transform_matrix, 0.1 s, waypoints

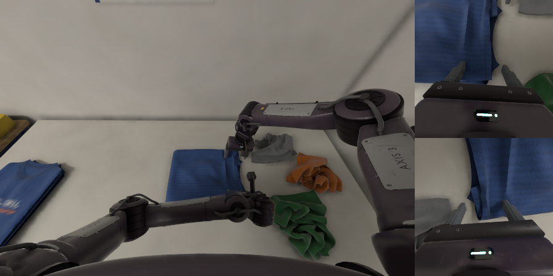R 560 -138 832, 0 10 -100, 0 100 10, 85. L 375 -137 836, 55 8 -83, -1 -100 -9, 85. Base. Head 0 50. Camera 133 -2 1480, 64 0 -77, 0 -100 0
right matrix: -1.000 0.004 -0.001 0.560 0.003 0.995 0.097 -0.138 0.001 0.097 -0.995 0.832; gripper: 0.085
left matrix: 0.837 -0.005 0.547 0.375 -0.056 -0.995 0.077 -0.137 0.544 -0.095 -0.834 0.836; gripper: 0.085
base: 0.000 0.000 0.000
head: -0.001 0.871

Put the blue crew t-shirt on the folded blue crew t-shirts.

right matrix: -1.000 0.004 0.001 0.560 0.004 0.995 0.096 -0.138 0.000 0.096 -0.995 0.822
left matrix: 0.832 -0.005 0.554 0.376 -0.051 -0.996 0.067 -0.137 0.552 -0.084 -0.829 0.826
head: -0.012 0.870
